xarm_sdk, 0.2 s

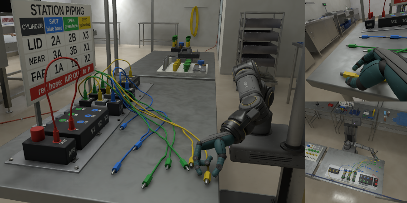R 278 664 10, 3 81 -58, 100 -7 -5, 11, tips 13 23 104, 13 56 105, 5 37 62. Base. Camera 295 1216 357, 19 -93 -31, -98 -20 0
arm.set_servo_cartesian([278.5, 664.5, 9.7, -175.0, -54.1, 81.7])
arm.set_gripper_position(121)
arm.move_thumb(13.1, 22.7, 103.9)
arm.move_index(12.9, 56.5, 105.1)
arm.move_middle(5.3, 37.1, 61.8)
base.move(0.0, 0.0, 0.0)

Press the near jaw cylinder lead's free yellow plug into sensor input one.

arm.set_servo_cartesian([278.5, 666.7, 0.8, -175.0, -54.5, 81.7])
arm.move_thumb(12.9, 22.8, 103.9)
arm.move_index(12.9, 56.7, 105.1)
arm.move_middle(5.3, 37.1, 62.0)
